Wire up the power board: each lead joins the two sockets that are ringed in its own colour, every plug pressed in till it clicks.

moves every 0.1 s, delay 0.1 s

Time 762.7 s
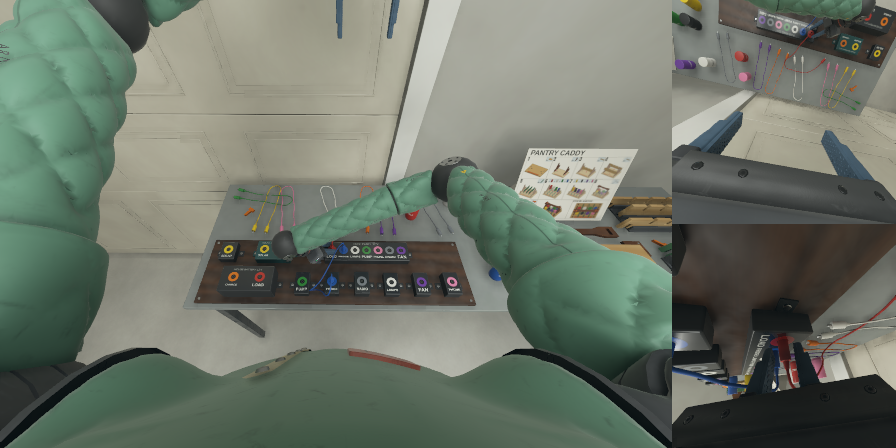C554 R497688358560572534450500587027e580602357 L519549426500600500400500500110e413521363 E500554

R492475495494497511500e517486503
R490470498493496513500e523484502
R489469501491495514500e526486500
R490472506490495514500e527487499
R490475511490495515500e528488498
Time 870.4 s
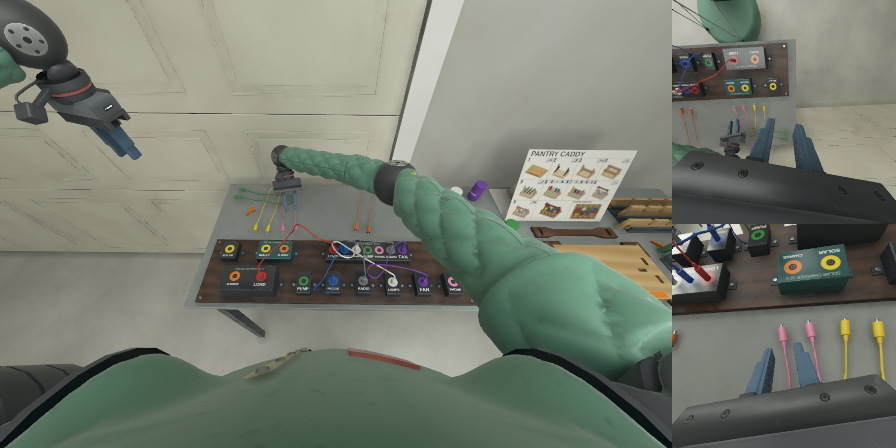C554 R457689401512577437402500482027e541606355 L386584357500600500404500528026e310546258 E500554

hold
hold
hold
hold
hold
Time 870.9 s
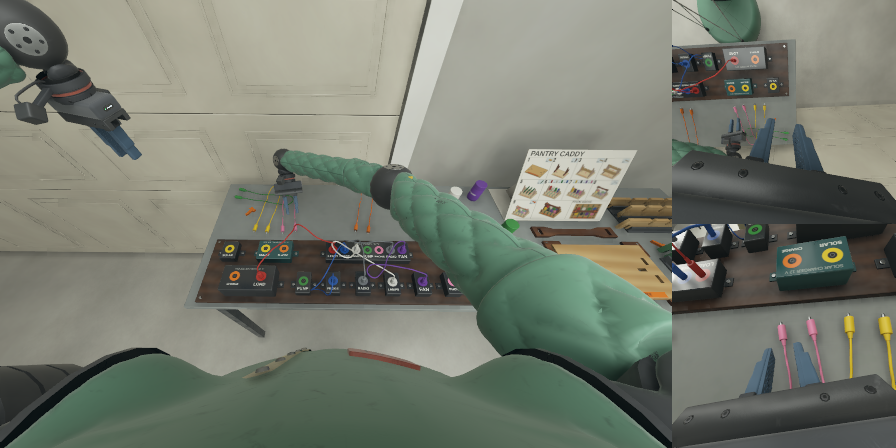C554 R456691401511577437401500483027e540607355 L386583358500600500404500528026e310546258 E500554

L502497498
L503496497
hold
hold
hold
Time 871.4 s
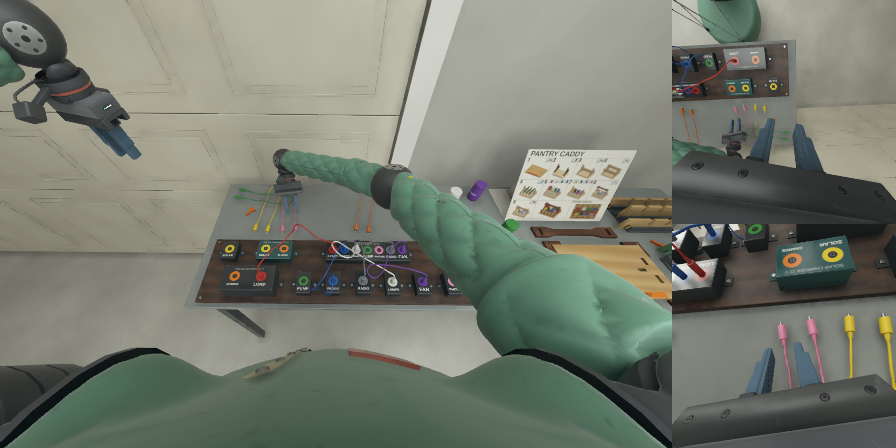C554 R456691401511577437401501483027e540607355 L386583357500600500404500528026e310546258 E500554

R502502494e487500497
R503506488500501500500e493504497
R505510484e498509495 L502498499
R505513481500501501500e499512494
R505513482
R505511485500501500500
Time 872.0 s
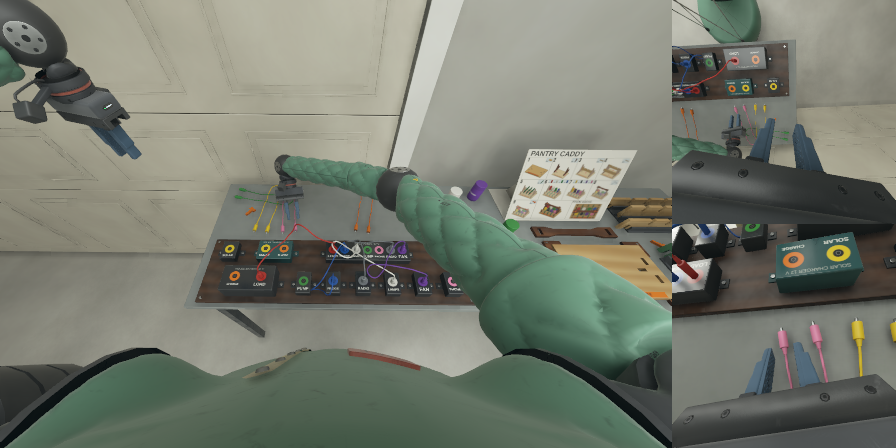C554 R458697394510577437401500484027e547610354 L386583357500600500404500528026e310546258 E500554

R503509488
R502508491
R502506495
R502505496
R502503497
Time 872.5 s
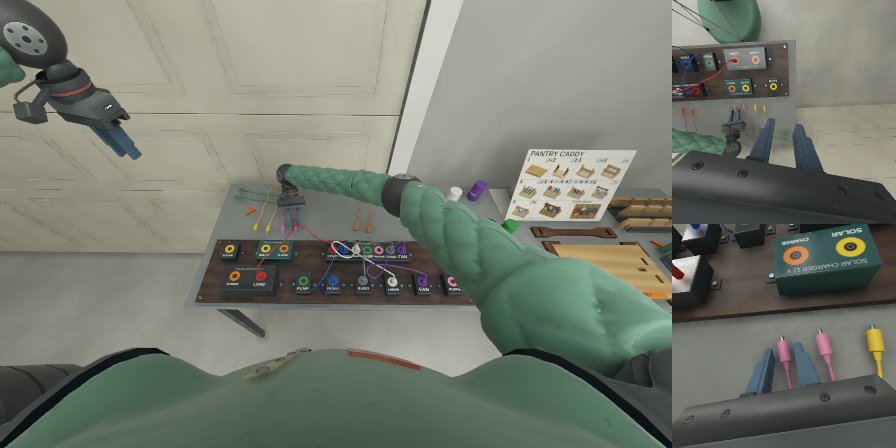C554 R459702391510577436401500485027e548613353 L386583357500600500404500528026e310546258 E500554

hold
hold
R501499499
R501499499500500500472
hold
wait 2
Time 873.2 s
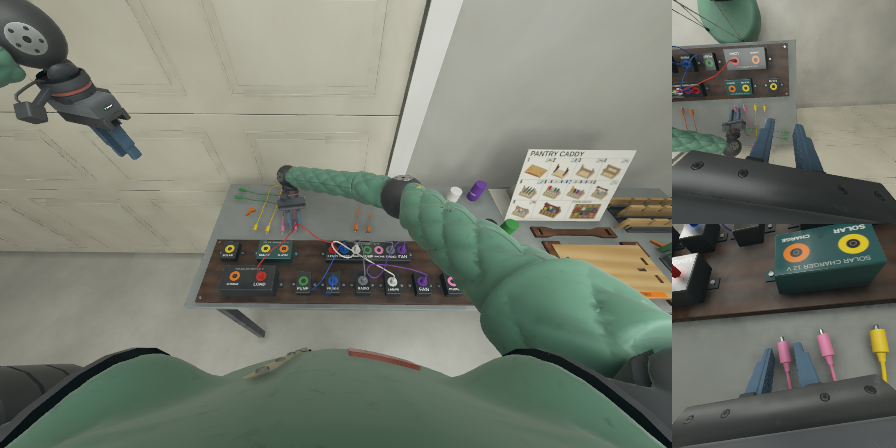C554 R459703390510576436401500485027e548614353 L386583357500600500404500528026e310546259 E500554

hold
hold
hold
hold
R501498499
R501491499501498500500
